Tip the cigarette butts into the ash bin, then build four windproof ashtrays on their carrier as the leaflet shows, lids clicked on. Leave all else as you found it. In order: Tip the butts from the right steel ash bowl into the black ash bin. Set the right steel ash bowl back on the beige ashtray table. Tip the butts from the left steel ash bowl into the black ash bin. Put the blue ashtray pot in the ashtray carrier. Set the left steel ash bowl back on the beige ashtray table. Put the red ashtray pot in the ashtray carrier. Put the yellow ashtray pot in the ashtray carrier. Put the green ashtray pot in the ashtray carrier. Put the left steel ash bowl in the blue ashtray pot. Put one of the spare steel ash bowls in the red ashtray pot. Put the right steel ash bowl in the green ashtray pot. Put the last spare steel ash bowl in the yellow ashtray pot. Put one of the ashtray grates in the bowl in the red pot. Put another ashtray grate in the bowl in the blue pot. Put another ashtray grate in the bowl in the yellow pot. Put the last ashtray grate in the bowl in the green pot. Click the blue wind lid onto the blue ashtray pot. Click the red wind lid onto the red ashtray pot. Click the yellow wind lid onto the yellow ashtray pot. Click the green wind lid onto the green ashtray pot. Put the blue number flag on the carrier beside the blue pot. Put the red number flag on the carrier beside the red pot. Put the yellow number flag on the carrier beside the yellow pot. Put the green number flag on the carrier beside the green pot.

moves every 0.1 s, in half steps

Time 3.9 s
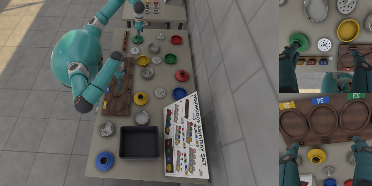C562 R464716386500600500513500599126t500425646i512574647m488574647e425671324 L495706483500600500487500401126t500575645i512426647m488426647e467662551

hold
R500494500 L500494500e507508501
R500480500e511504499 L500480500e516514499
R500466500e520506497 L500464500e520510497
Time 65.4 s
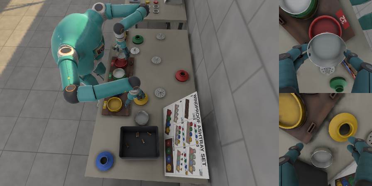C562 R487726350499600503580500560110t500436645i512563647m488562647e415661333 L462723455500600500427500569083t500554645i512454646m488454647e502675516

R551506398497500498500
R542504419495500496500
R530506445
R516500472
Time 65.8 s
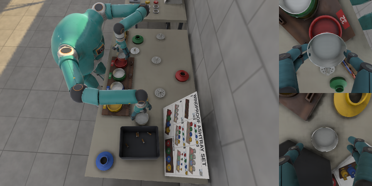C562 R496727332500600501580500559110t500436645i512563647m488562647e422663336 L462723455500600500427500569083t500554645i512454646m488454647e502675516

hold
R502500501
hold
hold
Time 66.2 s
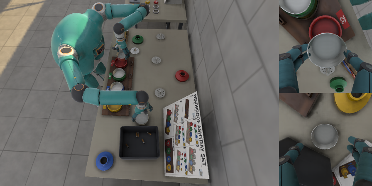C562 R497727331500600500580500559110t500436645i512563647m488562647e422664336 L462723455500600500427500569083t500554645i512454646m488454647e502675516

hold
R498520499 L489506484
R500540497t500506500i500496500m500496500 L479512468
R500548497t500514500i500488500m500489500 L477516467498500499500
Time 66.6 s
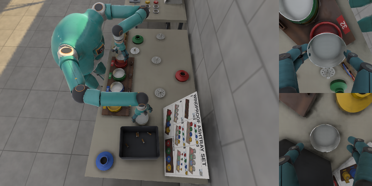C562 R497733331500600500580500559105t500439645i512561647m488561647e423665335 L459725450500600500427500569083t500554645i512454646m488454647e502676512

R500546497i500488500m500489500 L482516474
R500542500i500488500m500489500 L490516487
R500534500t500504500i500488500m500489500 L497516498
R500520500t500493500i500499500m500488500 L500516500
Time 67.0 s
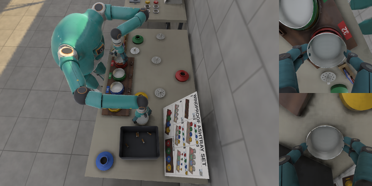C562 R497741331500600500580499560086t500446645i512549646m488549647e423669335 L457729448501600500427501569083t500554645i512454646m488454647e502678507

Rt500500501i500496500m500498500 L500516500
Rt500510501i500493500m500497500 L500516500
Rt500519501i500488500m500495500 L500518500
L500518500
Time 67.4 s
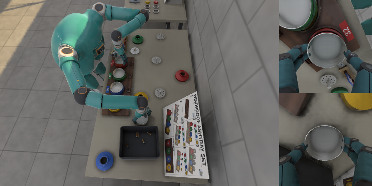C562 R497741330500600500580500559084t500447646i512548646m488547647e423670335 L457733448501600500427501569083t500554645i512454646m488454647e502681507

Rt500520499i500483499m500487499 L500516500
Rt500519499i500482499m500486499 L500510500
hold
Rt500518499 Lt500480500i500517499m500515499
hold
Lt500485500i500513499m500511499
L500500500t500495500i500504500m500504500
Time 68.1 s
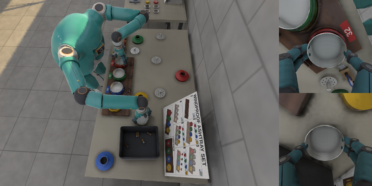C562 R497741330500600500580499559083t500447646i512548647m488547647e423670335 L457734448501600499427501569084t500555645i512453646m488454647e502682508

L500498500t500501500i500499500m500499500
Lt500502500i500498500m500498500
Lt500503500i500497500m500497500
L500496500t500504500i500496500m500496500
L500492500t500509500i500487500m500487500
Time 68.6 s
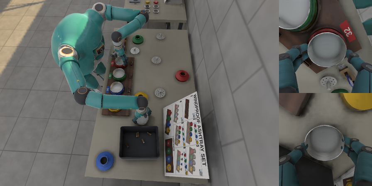C562 R497741330500600500580499559083t500447646i512548647m488547647e423670335 L457734448501600499427501569091t500558645i512450647m488451647e502682508

L500476500t500505500i500489500
L500462500t500502500
L502456501
L500458500t500499500
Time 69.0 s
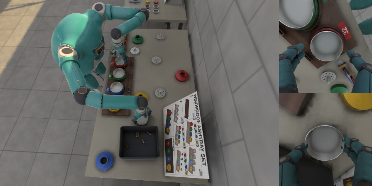C562 R497741330500600500580499559083t500447646i512548647m488547646e423670335 L457727448501600499427501569106t500563645i512440647m488440647e502678507

L500474500
L500492500
hold
hold
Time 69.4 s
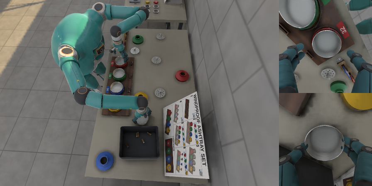C562 R497741330500600500580499559083t500447646i512548647m488547646e423670335 L457723448501600499427501569106t500563645i512440647m488439647e502676507

R492478504 L516504525499500502500t500491500i500508500m500508500
R480458510e476472492 L537506554498500503500t500487500i500512500m500512500
R450450522e451462482 L559508584495500506500i500512500m500512500e499506636
R420454534e421462474 L573510605494500508500t500493500i500512500m500512500
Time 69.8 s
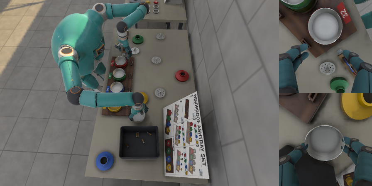C562 R489733334500600500580500559083t500447646i512548647m488547646e417665333 L467725461497600497427500568083t500551645i512451647m488451647e502677525

R400460541 L577510613492500507500t500496500i500512500m500512500
R392468545 L574510610494500508500t500496500i500512500m500512500
R390472544 L561510591496500505500t500494500i500512500m500512500
R397474542 L547506564498500503500t500492500i500512500m500512500
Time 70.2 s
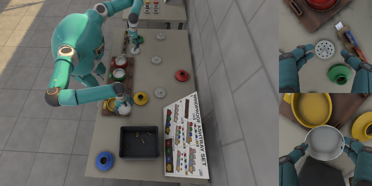C562 R466726343501600500580499559083t500447646i512548647m488547646e395659328 L481727483492599492427500568064t500546645i512465647m488465647e490676560

R419480533 L524504534t500491500i500512500m500512500
R443486524 L507502511t500488500i500505500m500505500
R470492512 L503500500t500488500i500505500m500505500
Lt500488500
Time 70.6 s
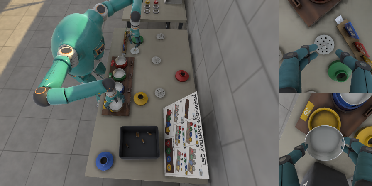C562 R455723348501600500580499559083t500447646i512548647m488547646e383657328 L483727486492599491427500568042t500532645i512473647m488473647e487675565

Lt500499500i500504500m500504500
Lt500495499i500507499m500507499
Lt500498500i500501500m500501500
Lt500491499i500504499m500505499
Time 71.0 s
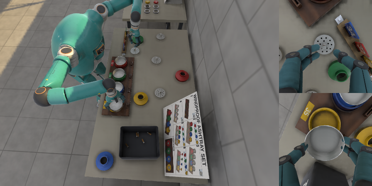C562 R455723348500600500580500559083t500447646i512548647m488547646e383657328 L484727486492599492427500568033t500528645i512478646m488478646e487675565

Lt500498500i500497500m500497500
hold
Lt500502501
hold
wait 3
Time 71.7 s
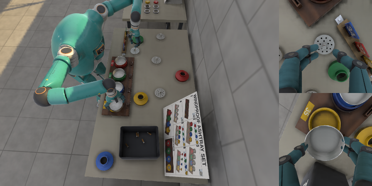C562 R455723348500600500580500559083t500447646i512548647m488547646e383657328 L484727486492599492427500568034t500526646i512475646m488475646e487675565

R488508516t500515500i500484499m500489500 L502528501t500495500i500504500m500504500
R477516533t500513500i500486499m500490500 L503556500
R477520533502500501500t500512500i500487499m500491500 L502560501t500495500i500504500m500504500
R483520525t500511500m500492500 L500548500t500495500i500504500m500504500
